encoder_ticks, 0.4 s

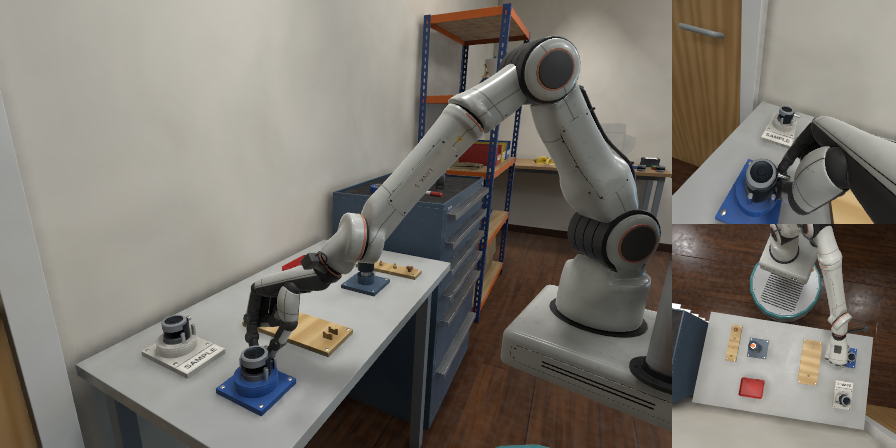R joints -49 28 111 81 -14 -30, 518 516 842, 1 38 -92, 99 13 7, 2, tips 15 51 175, 22 85 177, 9 64 90, -15 61 79, -31 60 72. Torso joints 463. Base. Camera -37 898 1282, 66 -70 -28, -73 -68 -1
1486,2361,3308,2968,1885,1711,2,15,51,175,22,85,177,9,64,90,-15,61,79,-31,60,72,463,0,0,2048

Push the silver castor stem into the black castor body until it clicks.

1505,2329,3338,2931,1894,1735,30,22,29,177,21,100,178,9,62,99,-14,57,88,-30,55,81,463,0,0,2048
